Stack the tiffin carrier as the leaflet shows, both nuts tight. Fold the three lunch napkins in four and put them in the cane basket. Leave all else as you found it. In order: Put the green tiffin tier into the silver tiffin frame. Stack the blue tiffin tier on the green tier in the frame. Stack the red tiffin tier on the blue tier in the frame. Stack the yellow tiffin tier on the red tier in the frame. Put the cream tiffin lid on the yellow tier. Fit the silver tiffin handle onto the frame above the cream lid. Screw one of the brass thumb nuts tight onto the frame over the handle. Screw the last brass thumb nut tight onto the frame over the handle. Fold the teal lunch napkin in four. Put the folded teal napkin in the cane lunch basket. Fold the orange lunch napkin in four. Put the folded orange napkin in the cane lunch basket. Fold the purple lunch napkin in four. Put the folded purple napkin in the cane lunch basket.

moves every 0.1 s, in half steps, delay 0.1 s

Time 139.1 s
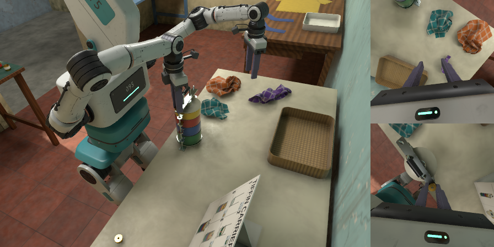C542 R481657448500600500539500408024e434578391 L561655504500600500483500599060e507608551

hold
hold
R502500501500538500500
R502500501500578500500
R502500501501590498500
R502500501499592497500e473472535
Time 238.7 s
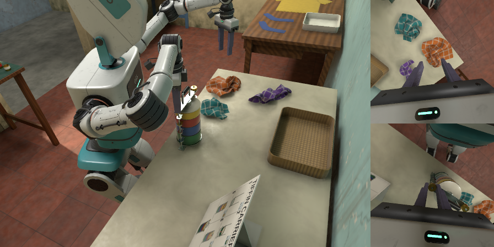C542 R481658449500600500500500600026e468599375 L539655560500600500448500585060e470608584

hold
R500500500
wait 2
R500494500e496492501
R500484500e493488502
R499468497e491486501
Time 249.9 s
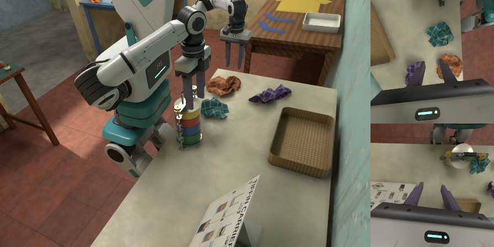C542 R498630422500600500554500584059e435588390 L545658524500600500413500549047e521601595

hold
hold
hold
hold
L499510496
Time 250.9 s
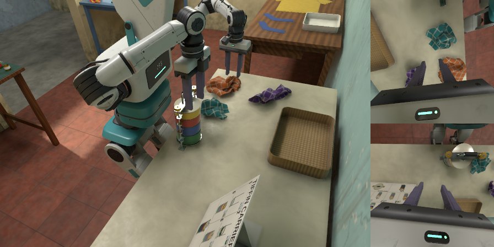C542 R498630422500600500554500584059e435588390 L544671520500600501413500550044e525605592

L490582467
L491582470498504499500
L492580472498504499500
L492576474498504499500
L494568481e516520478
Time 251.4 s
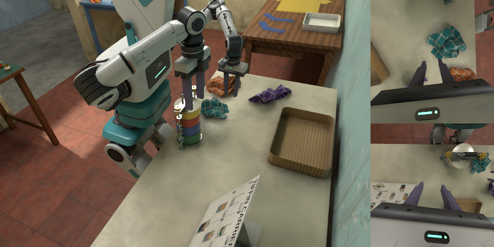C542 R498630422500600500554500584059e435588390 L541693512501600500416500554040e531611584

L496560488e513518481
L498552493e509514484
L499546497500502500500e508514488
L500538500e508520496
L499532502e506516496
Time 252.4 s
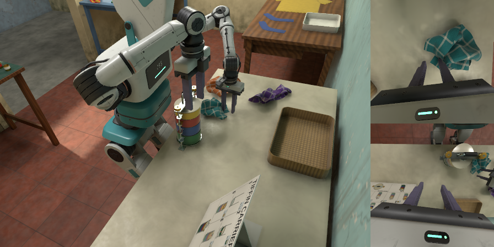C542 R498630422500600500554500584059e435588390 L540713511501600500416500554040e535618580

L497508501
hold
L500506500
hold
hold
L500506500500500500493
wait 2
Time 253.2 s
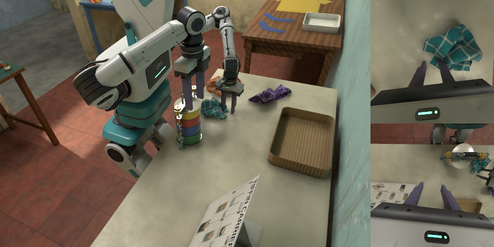C542 R498630422500600500554500584059e435588390 L539714511500600500416500554040e535618580

hold
L500506500498498499495
hold
L502506501501500498494
hold
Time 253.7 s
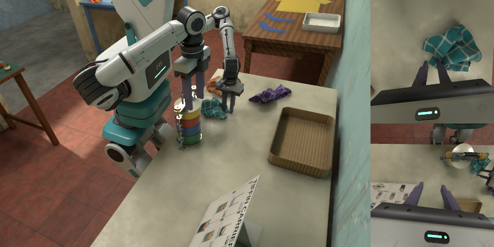C542 R498630422500600500554500584059e435588390 L539714511500600500416500554022e535619580

L502506501499500497495
L502506501498500499500
L502506501500500500495
hold
hold
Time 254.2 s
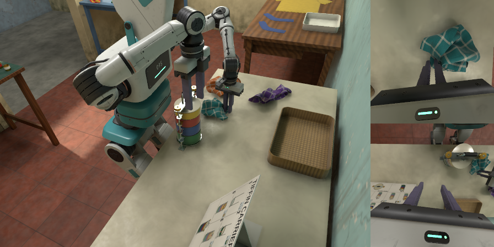C542 R498630422500600500554500584059e435588390 L539714511500600500416500554013e535619580

L502506501499500497493
L503506499499500497493
L503506499500500500495
hold
hold
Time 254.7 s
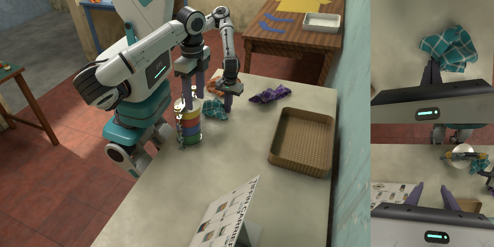C542 R498630422500600500554500584059e435588390 L539714511500600500416500554002e535619580

hold
R502502501502502501500 L502502501
R506506502506506502500 L502496501
R507510504509512503500 L503484499
R508512507514516503500 L503472497
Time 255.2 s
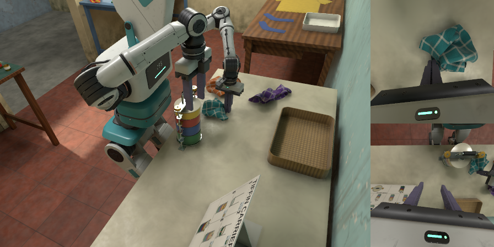C542 R499631422499600504558498581059e436589389 L540712511500600500416500554002e534618581

R512514508516520503500 L501462498
R514516509518522504500 L503458499
R514518509520524504500 L503458497e492478504
R514518509520524504500 L503456497e491474501
R514516509520522504500 L504454495
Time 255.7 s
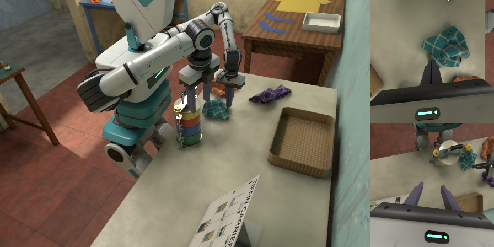C542 R502636425497598521574488566059e437594387 L540701510500600500416500554002e532613582

R516516509520522504497 L506454496
R516516509520524504497 L506450494497498501500
R514518509518524504500 L509446491495498503500
R515516511518524504500 L513438487494498504500
R516516509520524504500e493512489 L515432486492496504500
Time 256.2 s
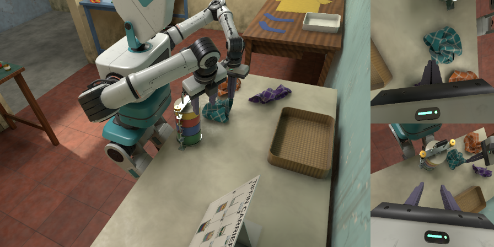C542 R506640428500592539588481544056e436599383 L543686508498600497415500553002e530609583

R516516508520522504500 L516432484492496506500
R516514509518522504500 L516430482490496505500e492482497
R516516508520524504500 L516430482490496505500e491478495
R516514508520524504500 L516430482492496504500
R516514508518522504500 L516432482492496506500
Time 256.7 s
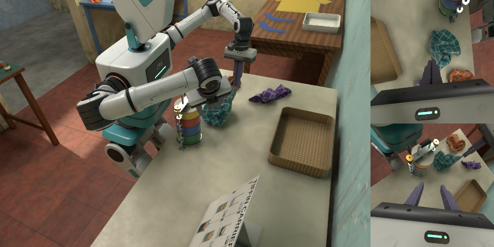C542 R511644430507583555596479520056e434604380 L547666503494599488413501549002e528604583

R516516508520522504497 L516430482490494505500
R516514508520524504500 L516430482490494505500
R516514508520524504500 L515432482492496506500e496482482
R517514506518522504500 L515430482490496505500e494478481
R519514506518522504500 L515428482488496504500e495482484
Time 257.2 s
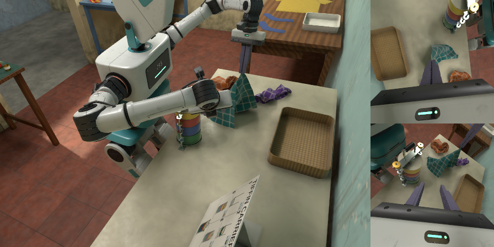C542 R516649432516573566598483495053e431610376 L551646498489597478411500545002e527599579

R518514508520524504500 L510428482485498506500e497486484
R517514506520524504500 L506430481485498508500e496488486
R518514504520524504500 L503428478482496509500e497488484
R519514506520522504497 L503426480482496509500e496488482
R519514506518522504500 L504424480482498509500e496488480
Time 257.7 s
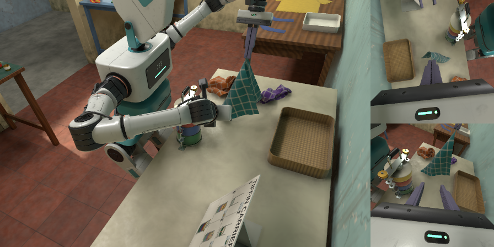C542 R521653434529561574595491470053e427615374 L553626493483592464410500543002e526596574

R518514504518522504500 L504428480482498509500e497488478
R516512503518522504500 L502438482485498508500e494488479
R514512503516518503500 L503450486488498504500
R509508503510512501500 L501464492491500503500
R506504500506508502500 L502478494493500502500
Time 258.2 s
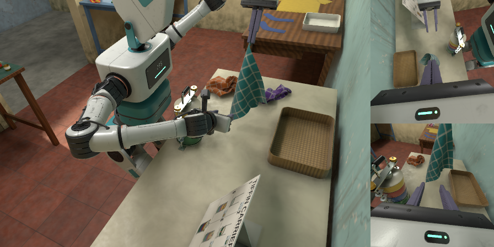C542 R525656435541551576588499453050e423620372 L554610489478585452409500542002e525593568

R504502501 L501490496
hold
hold
hold
hold
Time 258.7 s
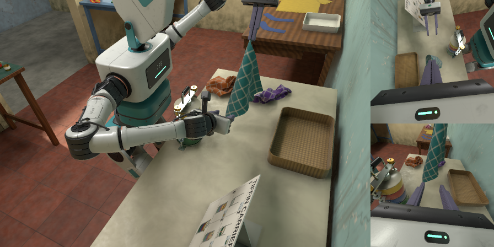C542 R525656435542550576588500452050e423620372 L554609488478584451409501542002e525593567

hold
hold
hold
hold
hold
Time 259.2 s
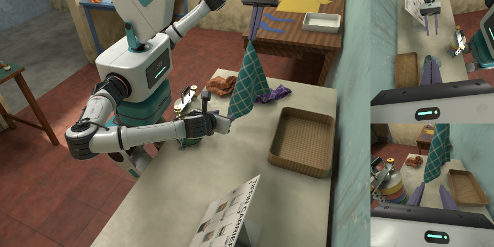C542 R525656435542550576588500452050e423620372 L554609488478584451409501542002e525593568

hold
hold
hold
hold
hold
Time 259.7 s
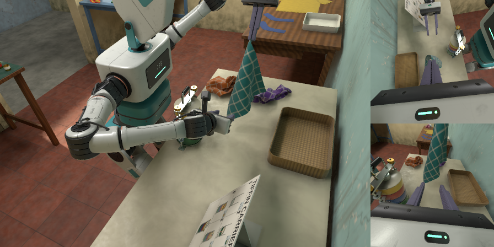C542 R525656435542550576588500452050e423620372 L554609488478584451409501542002e525593568

hold
hold
hold
hold
hold
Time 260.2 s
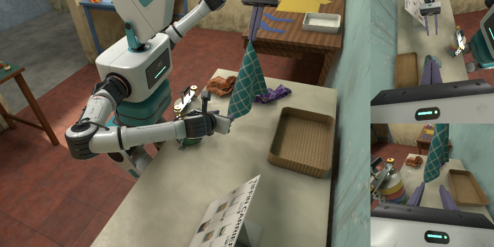C542 R525656435542550576588500452050e423620372 L554609488478584451409501542002e525593568

hold
hold
hold
hold
hold
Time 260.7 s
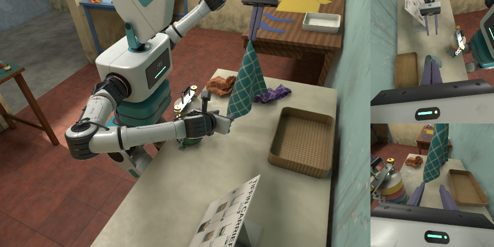C542 R525656435542550576588500452050e423620372 L554609488478584451409501542002e525593568

hold
hold
hold
hold
hold
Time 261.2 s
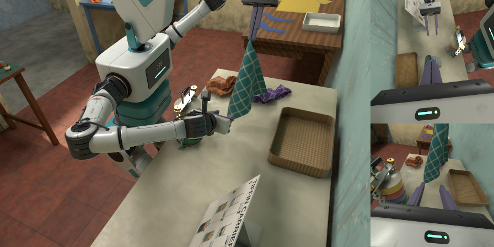C542 R525656435542550576588500452050e423620372 L554609488478584451409501542002e525593568

hold
hold
hold
hold
hold
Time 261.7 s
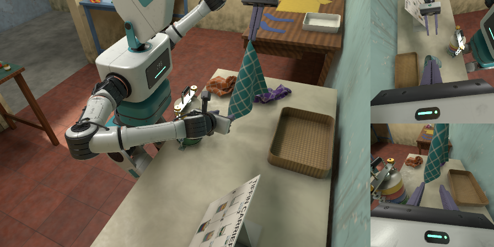C542 R525656435542550576588500452050e423620372 L554609488478584451409501542002e525593568

hold
hold
hold
hold
hold
R501500503 L500500500500496500500
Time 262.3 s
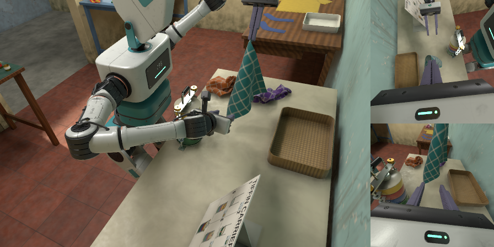C542 R525656435542550576588500452050e423620372 L554609488478584451409501541002e525593568

R503502503503500499500 L503500499500492500500
R503502505 L505500497500486500500
R504504506503502499500 L506500496500480500500
R507504511503500497500 L508500496500476500500
R508506513505500497500 L509498497498472499500
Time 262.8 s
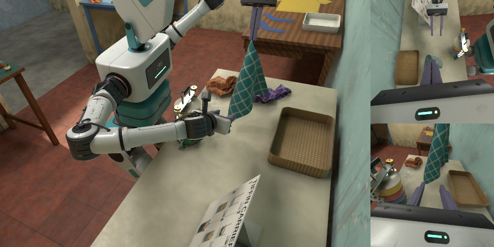C542 R526657437542548577588500452050e424621372 L555609488486584448404501527002e524592571

R511508516505500497500 L510498495498472499500
R514510521506500496500 L510500495500472500500e487490519
R515510524508498496500 L508502494499472502500e486488516
R517512525509498497500 L508500496500472500500
R519512525508500494500 L509498499500472500500
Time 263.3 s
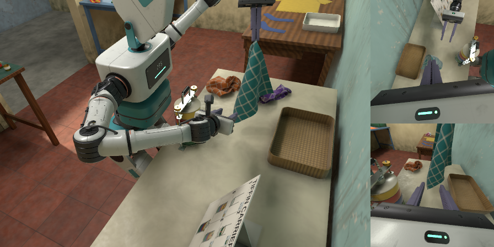C542 R530660443543542580588501453050e429624372 L558609486500584446400501500002e521590577

R517512525508500494500e518508502 L509500497500472500500
R516512527509498497500 L509500497500472500500
R517512525508498496500 L509500497500472500500
R517512525508500494500 L509500497500472500500
R516512527510500495500 L509498497500472500500
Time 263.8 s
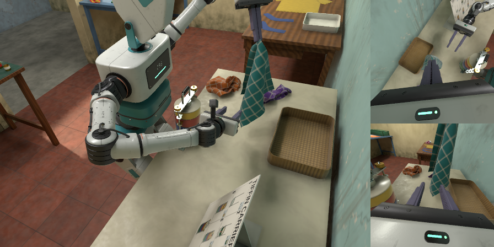C542 R535663450544533584589500453050e435628373 L561609485515584448404500473002e518587579

R518512527510500495500 L508498496500472500500e485482501
R518512527508500494500 L507500498500472500500
R516514527508500494500 L509500499500472500500
R518512527510498495500 L509502499500472500500
R519512525510498495500 L509500499500472500500
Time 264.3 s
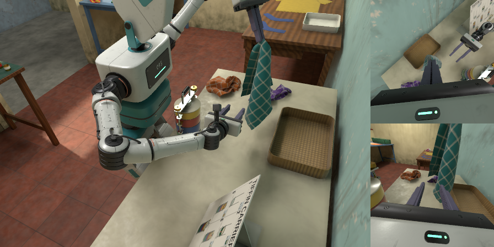C542 R540667458544523587589500454050e441635374 L563609485528584454415500448002e515583578

R516512527508500496500 L509498499500474500500
R515512524508500496500 L509500499501474498500e481480487
R516510522508498496500 L506500500501472498500
R515510520508500496500 L506500500498470499500
R512508521508500496500 L509500499498472499500
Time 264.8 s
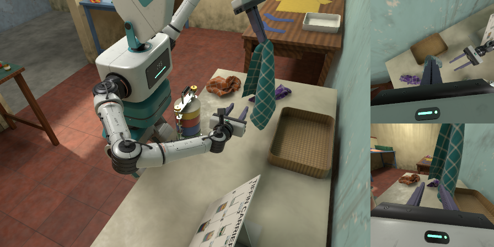C542 R545670465544514589590500455050e447643377 L566609485541583464434500425002e510578575

R511510518506500496500 L509500499500472500500
R510508514505500497500 L506498500500472500500
R509506511504500499500 L506500500500476500500
R505504510503500499500 L506500500500478500500e486486479
R504502506 L504500501500484500500
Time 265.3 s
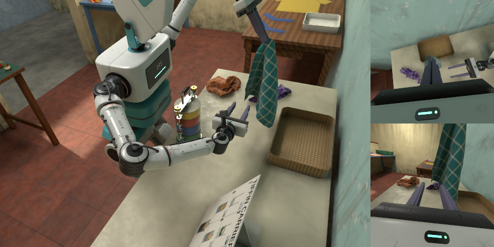C542 R547672469544510589590500456050e450648379 L568609484549584474453500412002e507574569

R503502503503500499500 L500500500500490500500
hold
hold
hold
hold
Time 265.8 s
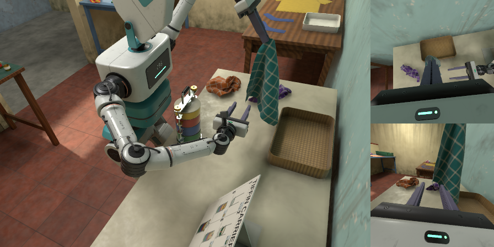C542 R548672469544508589590500456050e451649379 L567609485549584476455500410002e506574568

hold
hold
hold
hold
hold
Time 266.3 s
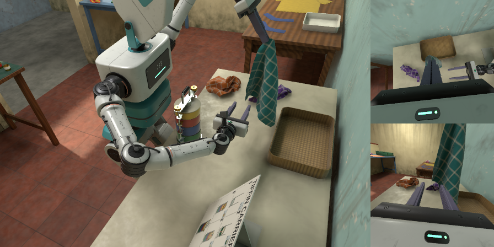C542 R548672469544509589590500456050e451649379 L567609485549584476455500411002e506574568

hold
hold
hold
hold
hold
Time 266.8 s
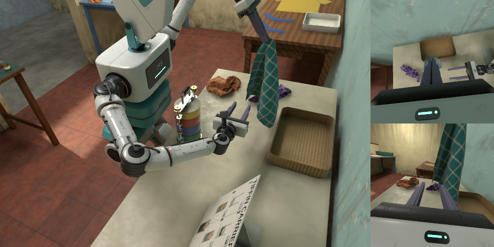C542 R548672469544509589590500456050e451649379 L567609485549584476455500411002e507574568

hold
hold
hold
hold
hold
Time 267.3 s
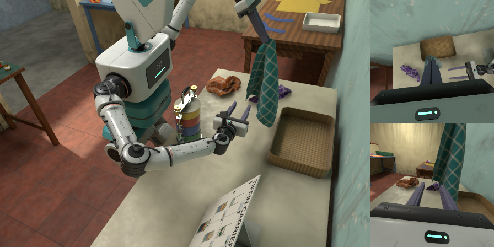C542 R548672469544509589590500456050e451649379 L567609485549584476455500411002e506574568

hold
hold
hold
hold
hold
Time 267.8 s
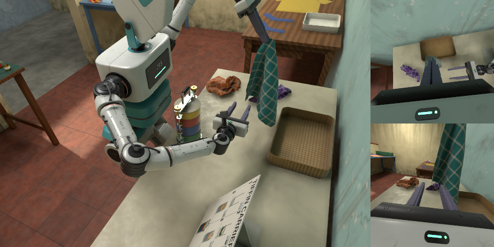C542 R548672469544509589590500456050e451649379 L567609485549584476455500411002e506574568

hold
hold
hold
hold
hold
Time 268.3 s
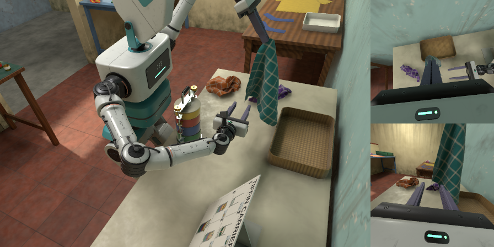C542 R548672469544509589590500456050e451649379 L567609485549584476455500411002e506574568

hold
hold
hold
hold
hold
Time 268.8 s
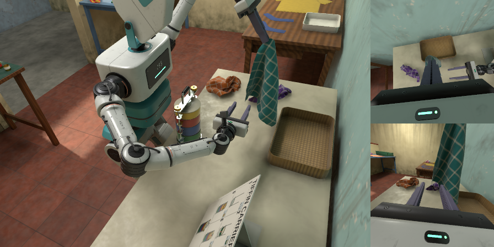C542 R548672469544509589590500456050e451649379 L567609485549584476455500411002e506574568

hold
hold
hold
hold
hold
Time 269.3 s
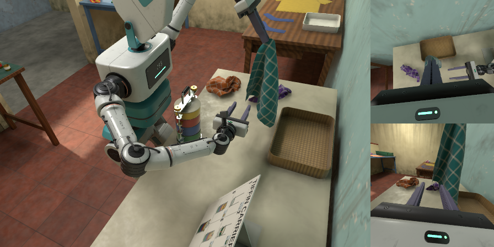C542 R548672469544509589590500456050e451649379 L567609485549584476455500411002e506574568

hold
hold
hold
hold
R503500505
R505500510500500500497
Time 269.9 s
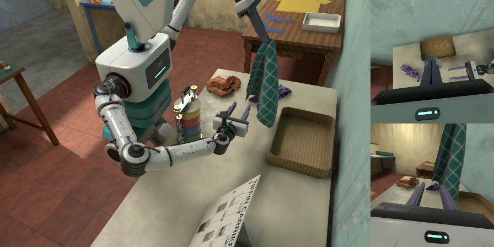C542 R548672469544509589590500456050e451649379 L567609485549584476455500411002e506574568

R509502518
R511502523
R514502528e523496512
R517504531e527498515
R519504532498500499493
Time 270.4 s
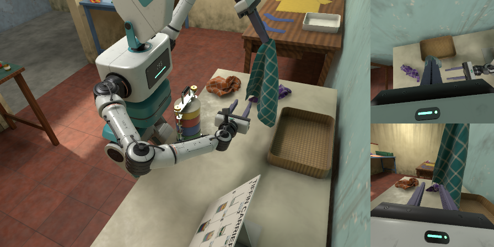C542 R551672475544508589590500456047e456650383 L567609485549584476455500411002e506574568

R516504533500500500489
R515502530
R515502526
R511502518
R506502513
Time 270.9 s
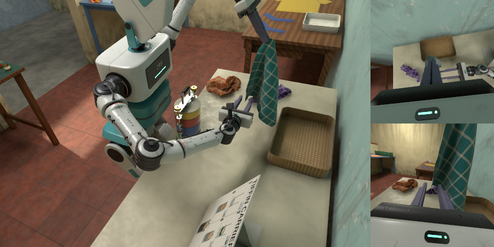C542 R555673483544508590590500456036e462651387 L567609485549584476455500411002e506574568

R503500505
hold
hold
R500500500500500500484
hold
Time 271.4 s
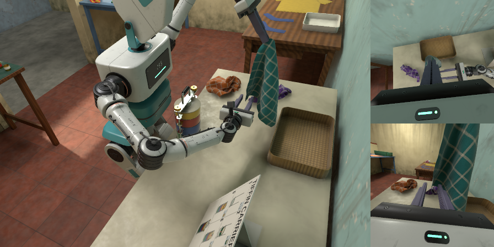C542 R556673484544508589590500456036e462651387 L567609485549584476455500411002e506574568

hold
hold
hold
hold
R500500500500500500480
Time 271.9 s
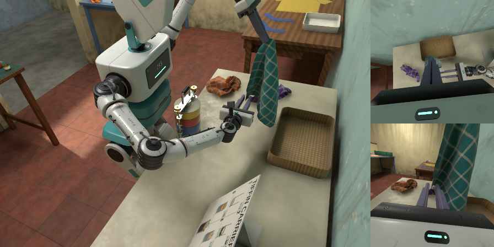C542 R556673484544508589590500456020e462651387 L567609485549584476455500411002e507574568

hold
hold
hold
hold
hold
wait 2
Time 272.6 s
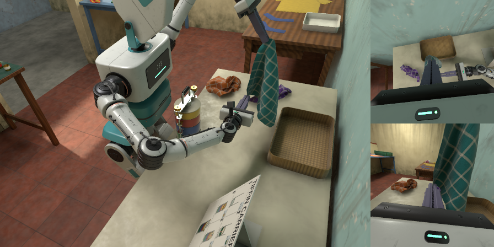C542 R556673484544508589590500456002e462651387 L567609485549584476455500411002e506574568

hold
hold
hold
hold
hold
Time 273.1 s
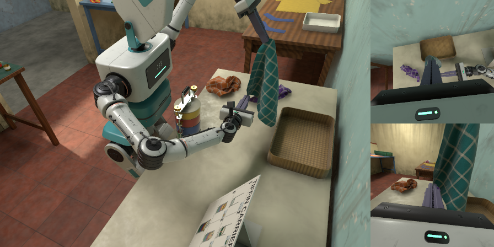C542 R556673484544508589590500456002e462651387 L567609485549584476455500411002e506574568

hold
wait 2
R499496496497500501500 L500500500499496502500
R497490491495500503500 L502500501498494506500
R494484485492500504500 L502502501497490508500
R494480479490500505500 L501502503496486511500
